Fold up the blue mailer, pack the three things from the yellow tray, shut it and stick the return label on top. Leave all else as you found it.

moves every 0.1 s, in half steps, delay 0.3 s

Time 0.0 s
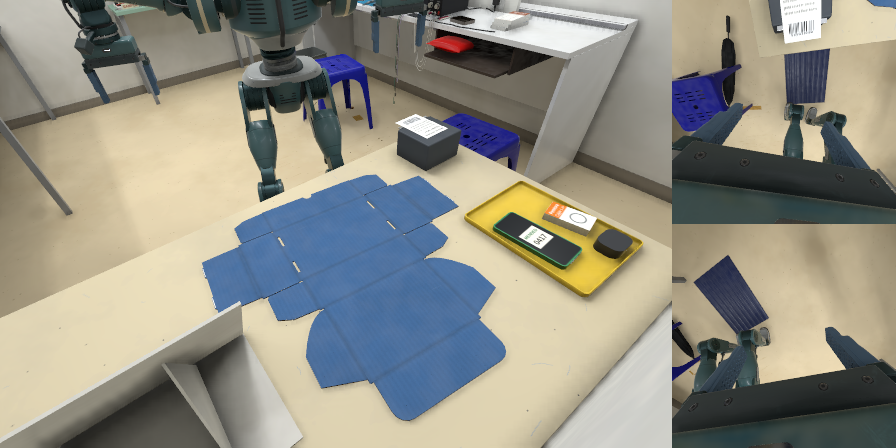C543 R367580465500600499403500476110e324527527 L538574501500600499403500475110e567500568

hold
B503499501
B509495504
B518491508
B528486511
B537482514
B544479518
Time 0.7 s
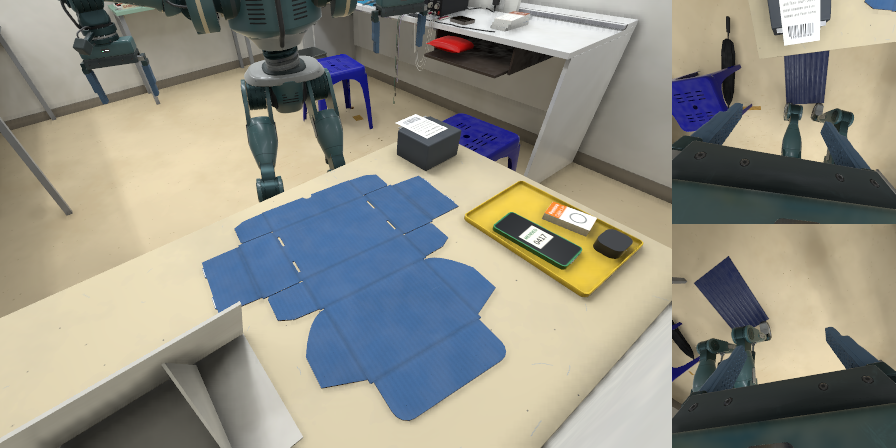C543 R367580462500600499403500475110e323527525 L538574499500600499403500474110e567500567

B549476521
B554474522
B558473523
B560472524
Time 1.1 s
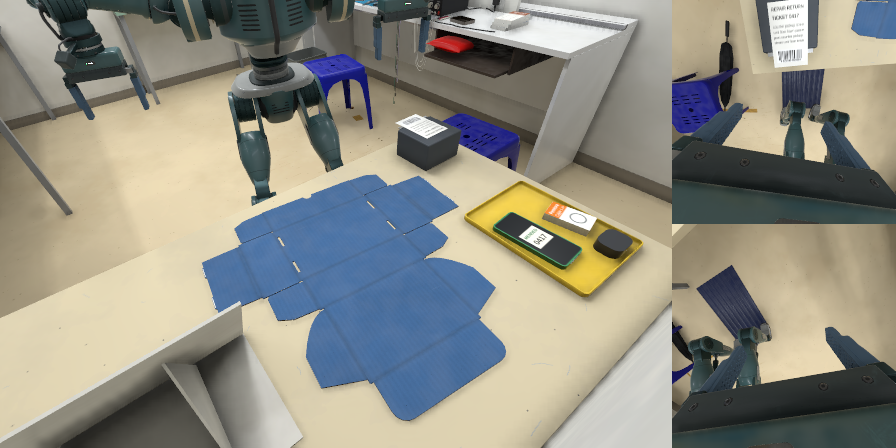C543 R369580440500600499404500470110e323527503 L538574485500600499405500470110e564500555

B560472525
B559472524
B556473523
B552475522
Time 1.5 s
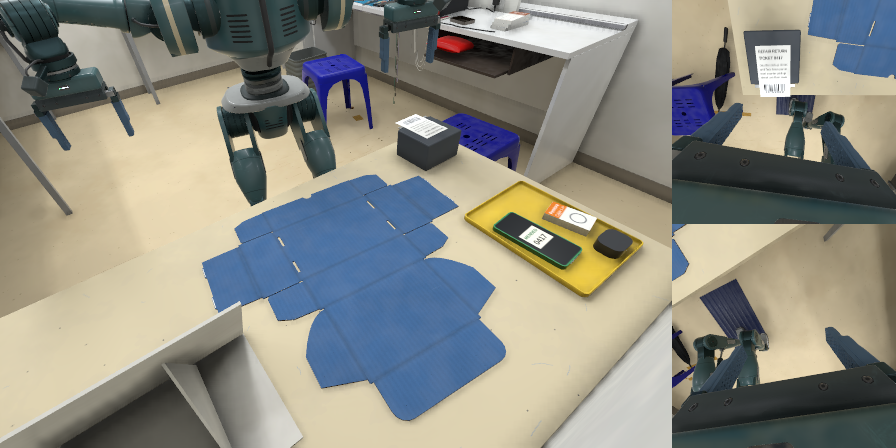C543 R374581406500600499407500464110e323527467 L539574464500600499407500463110e560500536

B547478520
B541480517
B533484513
B524488510
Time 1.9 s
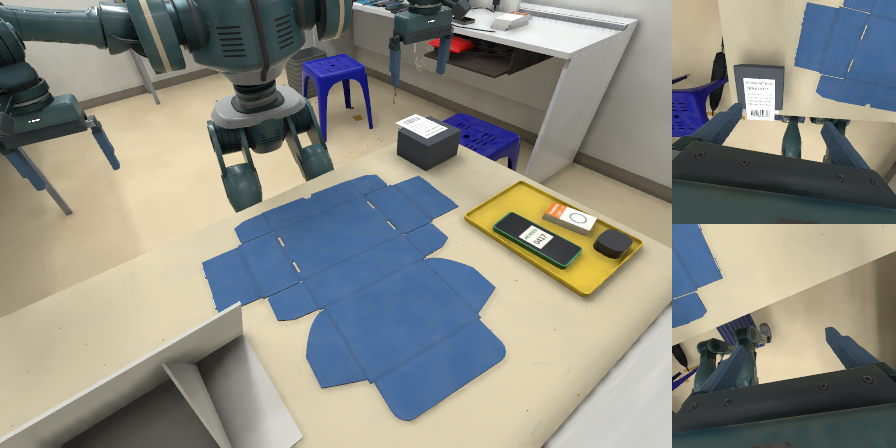C543 R382581375500600500410500457110e327527431 L542574444500600499410500456110e558500517

B515492506
B507497503
hold
hold
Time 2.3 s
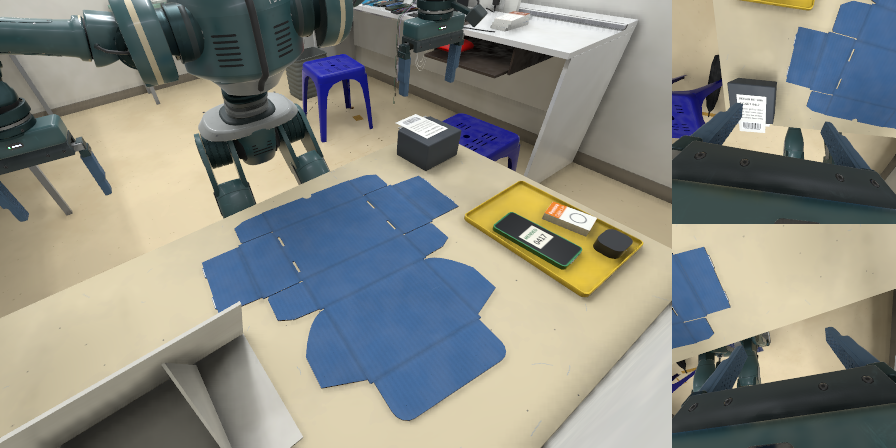C543 R387581358500600500411500454110e330527409 L544574433500600500412500453110e557500505

hold
hold
hold
hold
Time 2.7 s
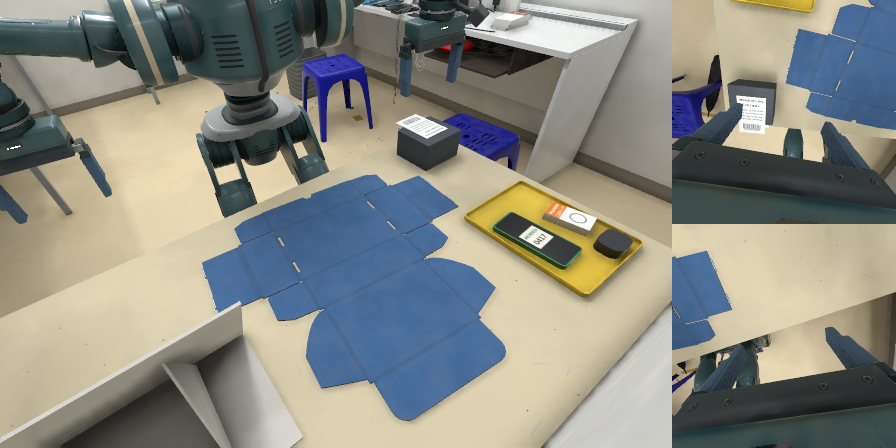C543 R387580358500600499411500453110e330527407 L545574433500600499412500453110e557500504

R500504500 L500504500
R500516500e500516500 L500516500e500516500
R500532500e500532500 L500532500e500534500
R500544500e500544500 L500544500e500544500
R500550500e500546500 L500550500e501544499
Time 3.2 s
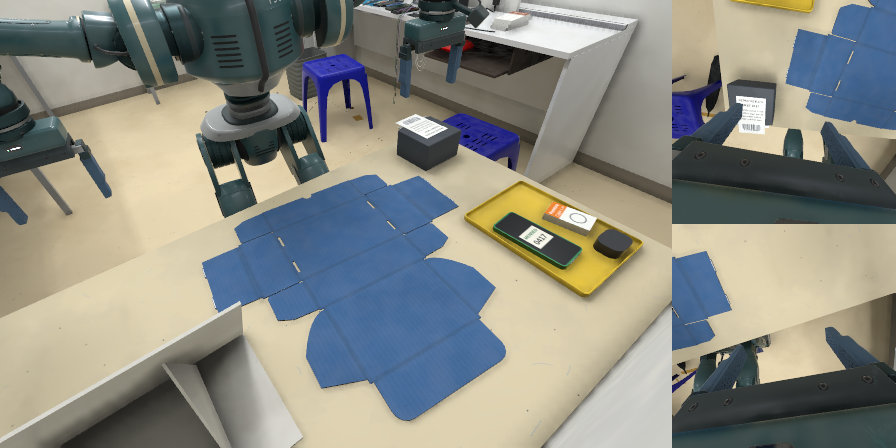C543 R387581357500600499411500453110e330527407 L545574432500600499412500453110e557500504

R500550500e500544500 L500550500e501542499
R500544500e500542500 L500544500e501540499
R500536500e500538500 L500536500e500538500
R500522500e501532501 L500524500e497536503
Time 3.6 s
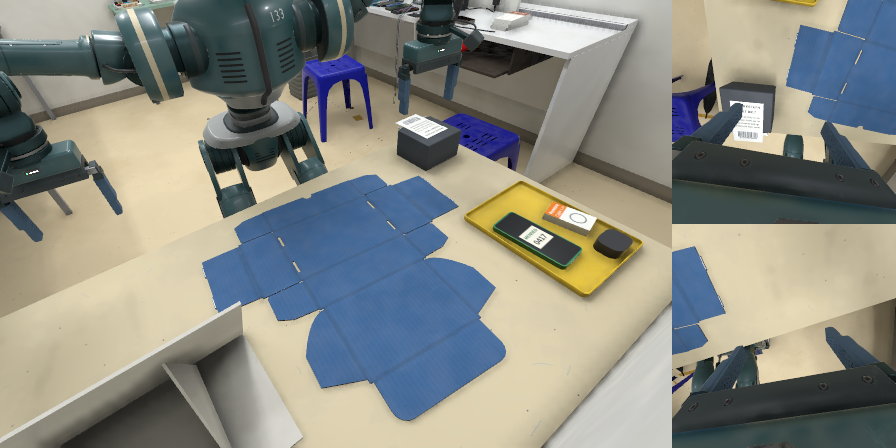C543 R387591357500600499411500454110e330536407 L545585432500600499412500453110e557509504

hold
R500500500
L500498500
hold
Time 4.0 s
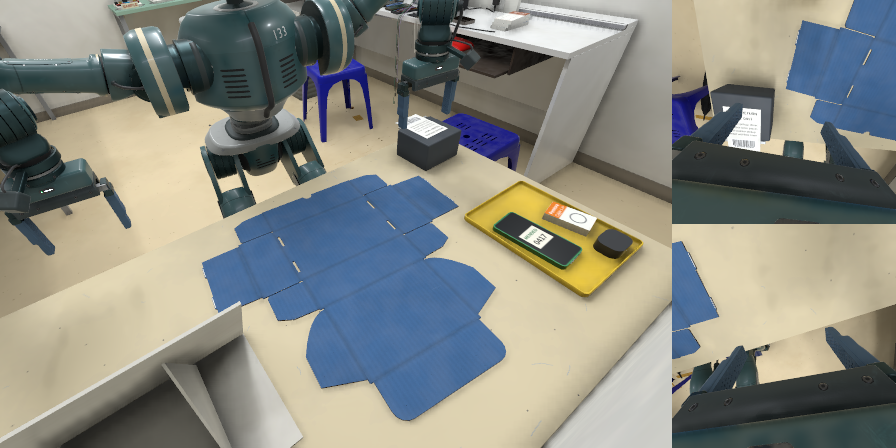C543 R387598357500600499411500453110e330544407 L545592432500600499412500453110e557517504

hold
E494500
E474501
E447502
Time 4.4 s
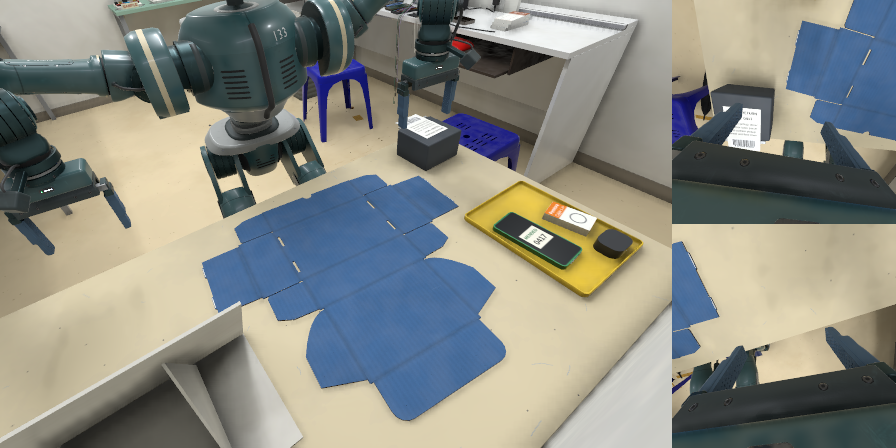C543 R387598357500600499411500453110e330545407 L545591432500600499412500453110e557517504

E429502
E431502
E454502
hold
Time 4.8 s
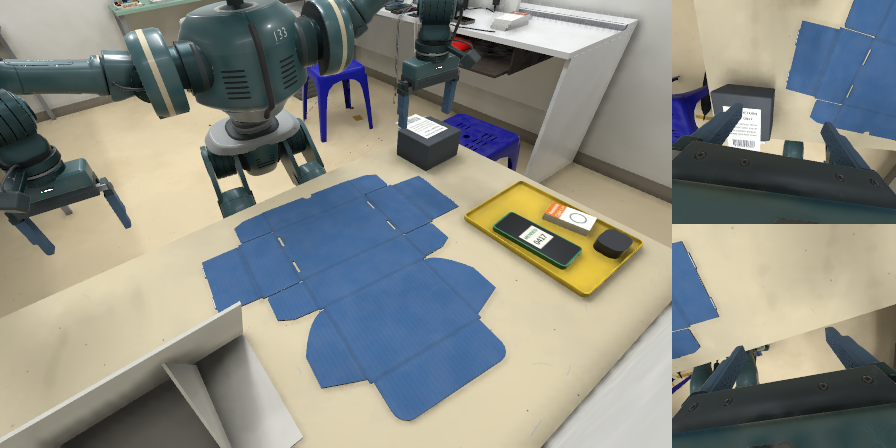C543 R387598357500600499411500453110e330545407 L545591432500600499412500453110e557518504

hold
hold
hold
hold
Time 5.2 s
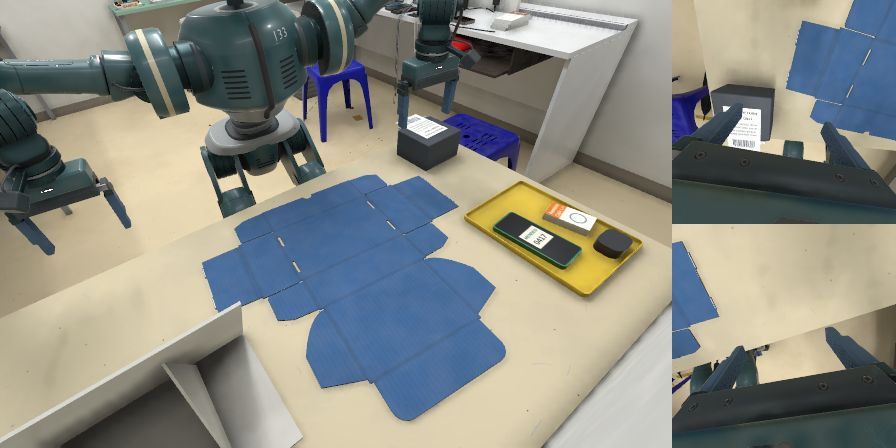C543 R387598357500600499411500453110e330545407 L545591432500600499412500453110e557518504

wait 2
L502500501
L505498503500498500500
L511496506498494499500
L517494511497492501500
L521492516497490501500e501504528
L525492518495486502500e497502530
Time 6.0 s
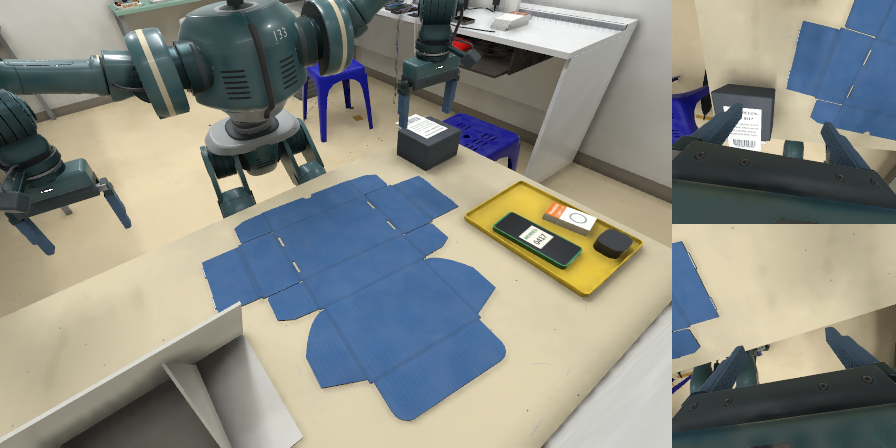C543 R387598357500600499411500453110e330545407 L545591433500600499412500452110e557518505

L526492519495484502500e499506536
L529492522495482502500e502514539
L531494526494482503500e503518545
L530496530493480505500e503522549
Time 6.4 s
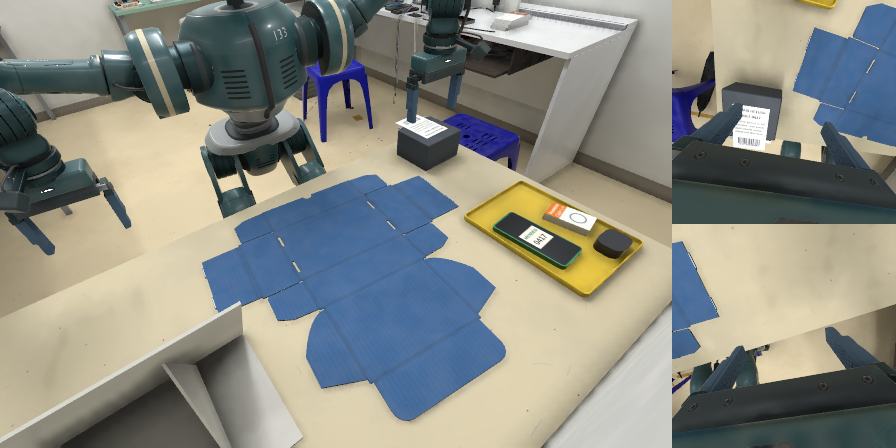C543 R387598357500600499411500453110e330545407 L550589436500600496416498445110e557519511

L530498530492480507500e502526551
L525500529491480509500e501532548
L522504527492480511500e503540549
L517510527492480511500e505546546
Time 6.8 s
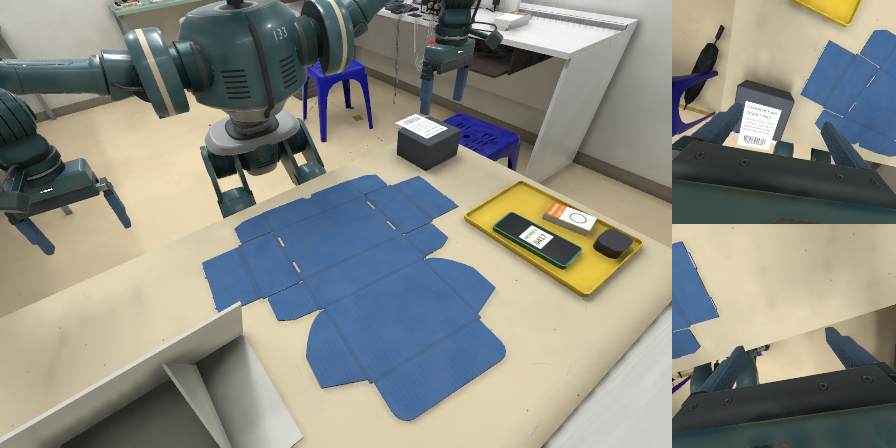C543 R387598357500600499411500453110e330545407 L556588441498600491425492434110e558523520

L513514523491482513500
L505516516491484516500
L497520510492486519500e508560527
L490522501492490519500e512568520
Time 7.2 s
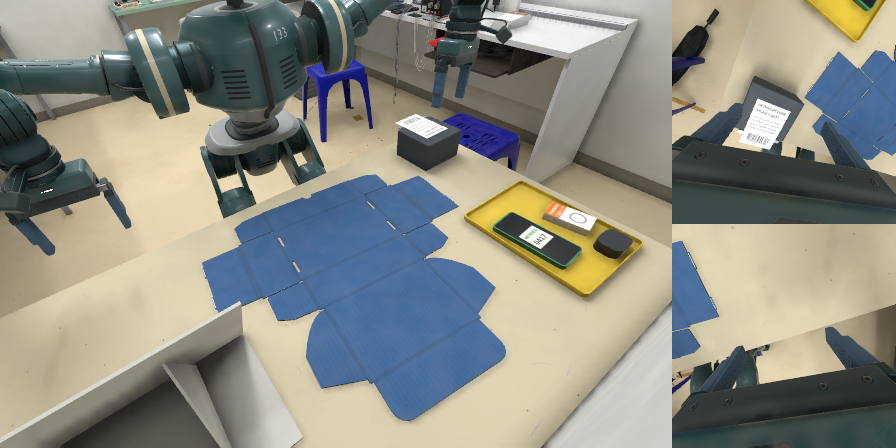C543 R387598357500600499411500453110e330545407 L561589448491598483437481424110e559532531

L483524493491494520500e514568508
L475524484491496520500e514566499
L468524476492500519500e517568489
L462520470493504517500e520564479
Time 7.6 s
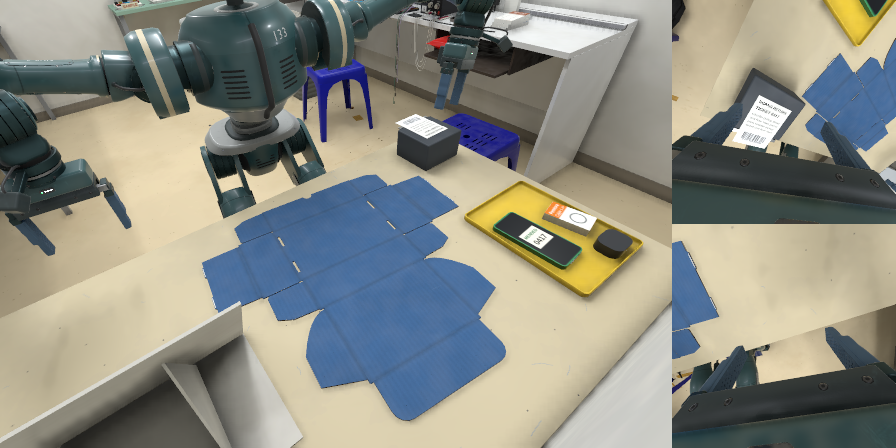C543 R387598357500600499411500453110e330545407 L561593450480595475449468420110e561545538

L455516465496508516500e519562469
Re500502500 L448512461497512514500e521554457
L446508457497514510500e520544450
L442502455499516506500e521530441
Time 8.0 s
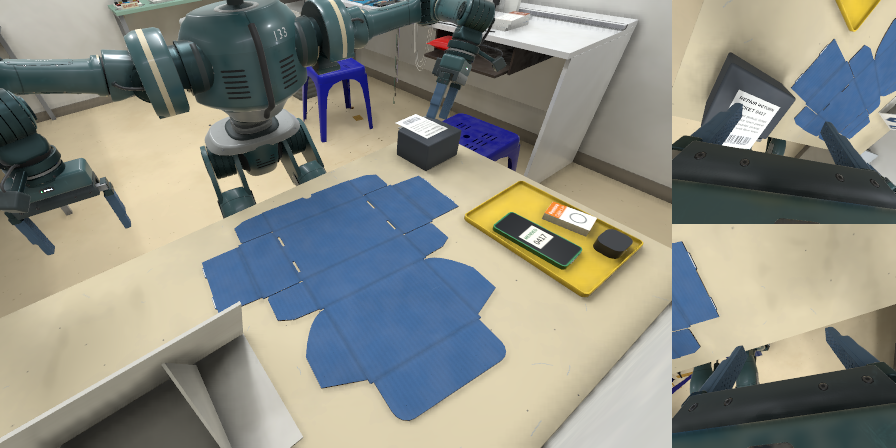C543 R387598357500600499411500453110e330545407 L554598445467589469454456423110e564559536

L439500458500518504500e518522437
L440496459502520501500e517514434
L442494464504522497500e515504431
L445492468504520493500e511492429
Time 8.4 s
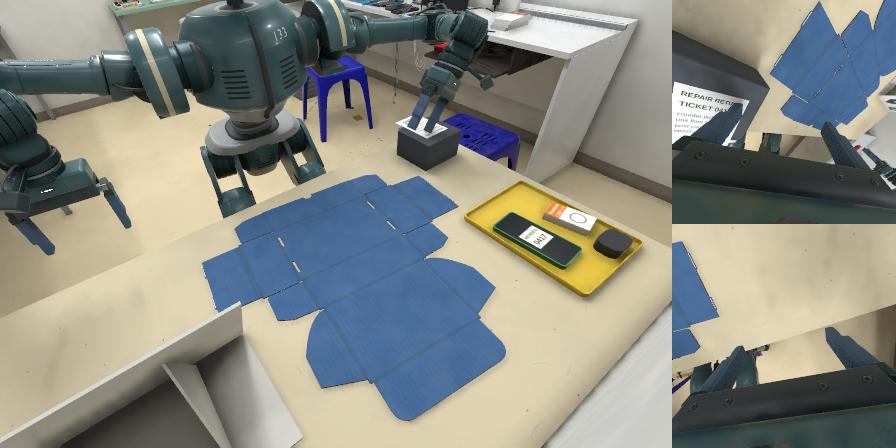C543 R387598357500600499411500453110e330545407 L542600436456586472450452428110e569569524

L447492472503520490500e508482434
L452492474504520488500e505474432
L459492480504518484500e501468435
Re500500500 L466492484506516480500e498462440
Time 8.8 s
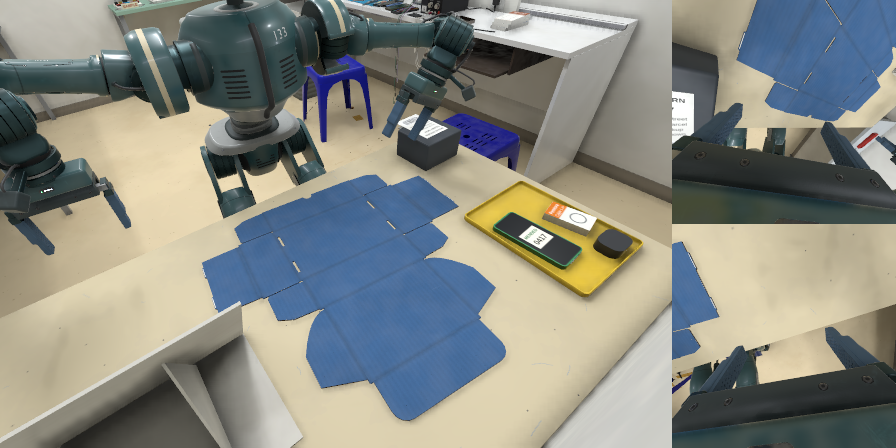C543 R387598357500600499411500453110e330545407 L529599428455587481439454436110e572570508

L472492489506514480500e494460444
L478494490504512480500e492456452
L483494493504510480500e489452458
L488494493504510480500e488450464
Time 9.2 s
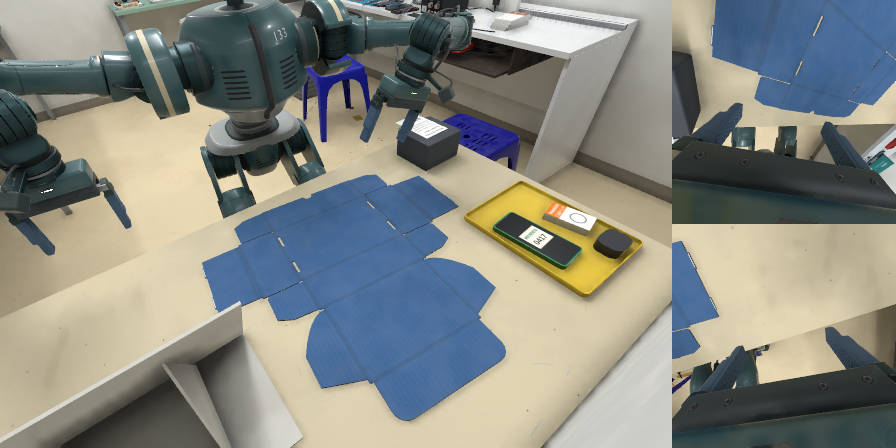C543 R387598357500600499411500453110e330545407 L520597423464593491425465444110e572563494

L493494496504508480500e486456467
L497494496502506479500e486460472
L499494497501504482500e486464479
L501496498501502485500e488466484
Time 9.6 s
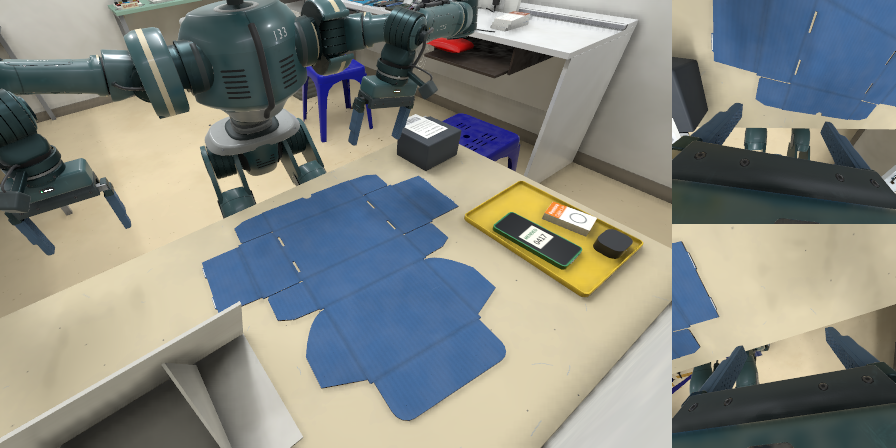C543 R387598357500600499411500453110e330545407 L515596421478598497416480450110e570553484

L503496499503502486500
L503496499502502488500e489476487
L503498499500502491500
L501496498500500496500
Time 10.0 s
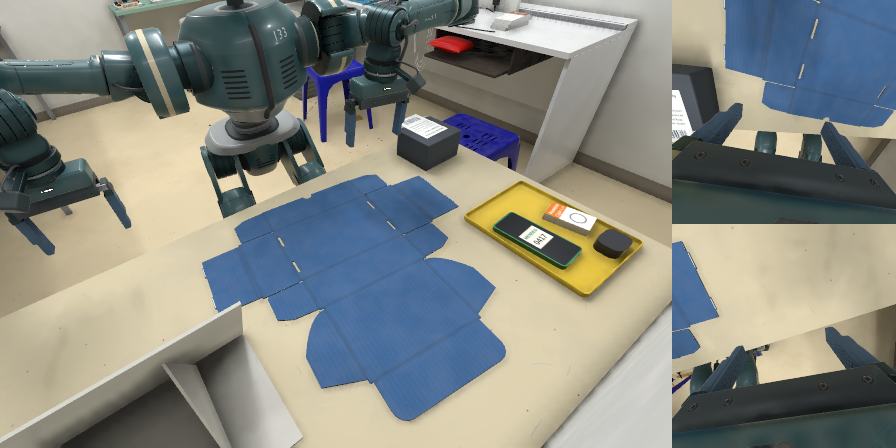C543 R387598357500600499411500453110e330545407 L515595421492600499413493452110e567545480

L501498498501500498500
hold
hold
hold
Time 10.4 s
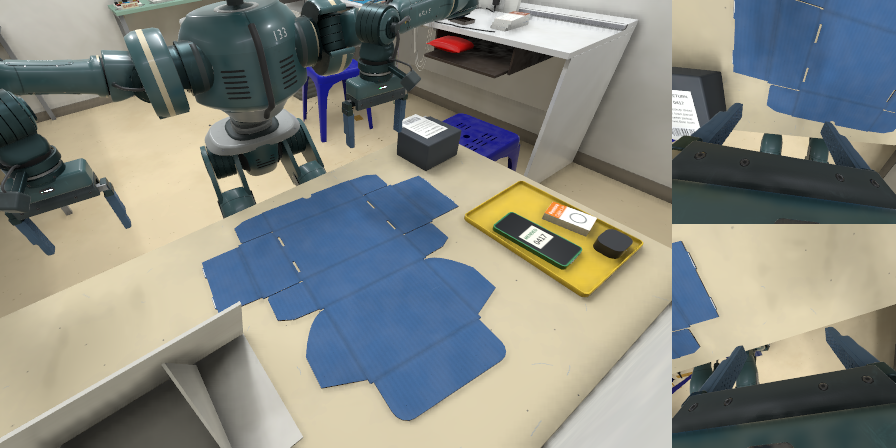C543 R387598357500600499411500453110e330545407 L516594420500600500412500453110e565541477

hold
R500502500501502498500
R500504500502502496500
R498506499501504494500e493514505
R498508499502506492500
R501510498504506488500e490524506
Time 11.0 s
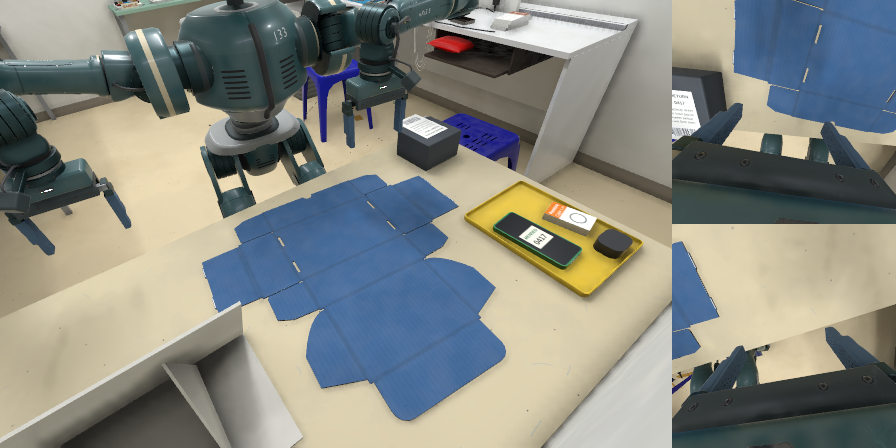C543 R387598357500600500411500454110e330545407 L516594420500600500412500453110e565541477

R505512498505506487500e491526504
R508514498504508484500e491532504
R513518498505508482500e491540504
R520520497506506480500e496542498
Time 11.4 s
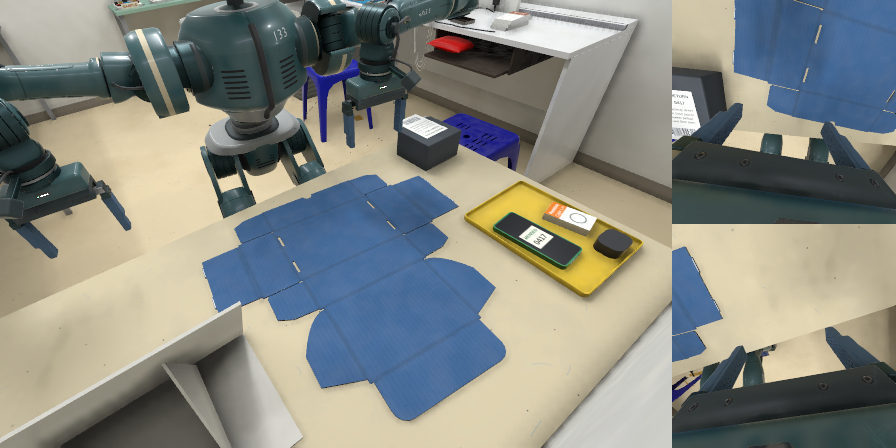C543 R387600357507600501410507457110e329549408 L516594420500600500412500453110e565541477

R529520497509506480500e502546492
R538520498510504478500e502552488
R545522497510502478500e510552485 Le499496502
R556518496508498477500e516550479
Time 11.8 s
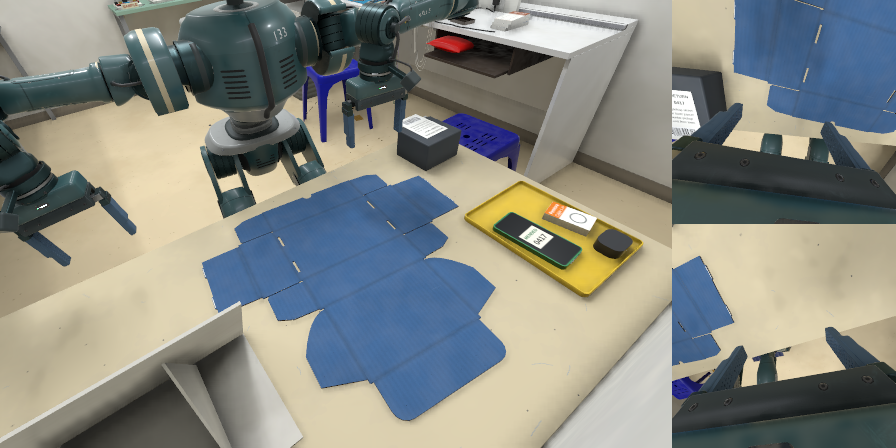C543 R390604356520598505410521463110e327558408 L516594420500600500412500453110e565541477

R570512497509496475500e525552470
R575510500510494478500e529542468
R583506502509490480500e536538463
R589500503507488483500e544530456
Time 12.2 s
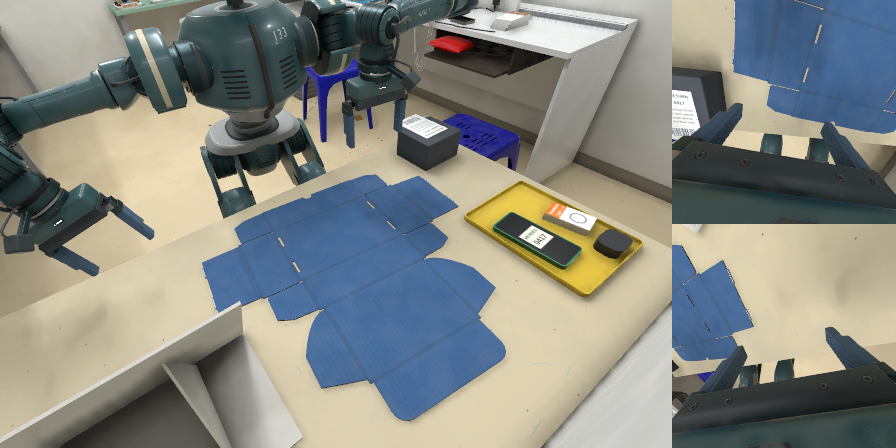C543 R400608356537592511414538465110e329569405 L516594420500600500412500453110e565541477

R595496505506488485500e550526454
R599492510506486489500e560516448
R601492515506486497500e569504444
R600490517506488501500e572494446
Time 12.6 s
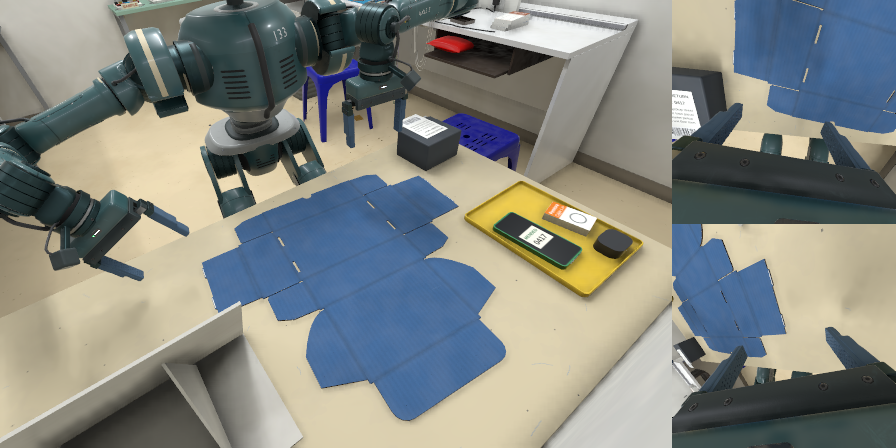C543 R418609356549585520424553463110e338578396 L516594420500600500412500453110e565541477

R595490522505490507500e575486449
R591490526501490514500e581474450
R584492525499492520500e583466456
R576492523495496522500e584454461
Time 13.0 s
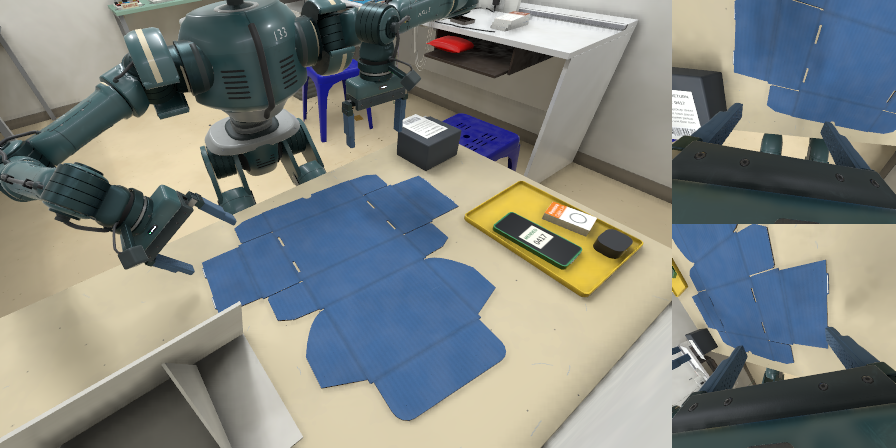C543 R440608359549582530430557458110e352579384 L516594420500600500412500453110e565541477

R564492521491498525500e580446470
R555490516487500525500e578446478
R546490511484500525500e571444486 Le500496500
R536490506482502525500e563442493
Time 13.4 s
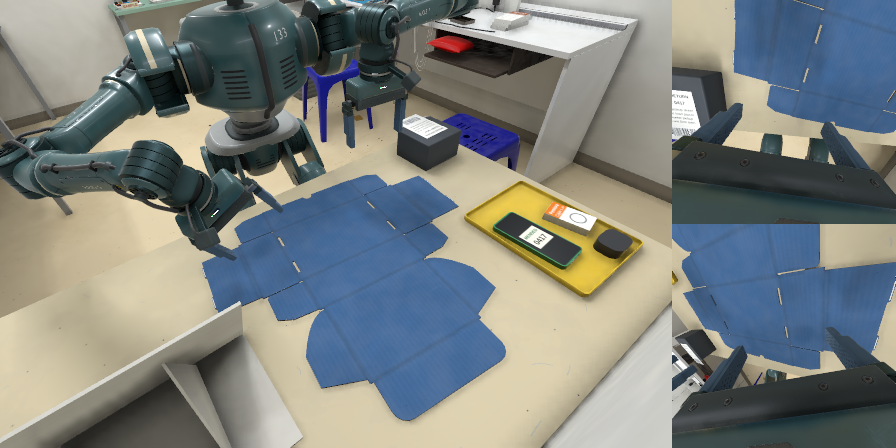C543 R459606364535588532425547453110e371572374 L516594420500600500412500453110e565541477

R529488502481504522500e553444499
R522488498481506519500e548446503
R516488495482506517500e540456506
R513488493483506514500e535460507
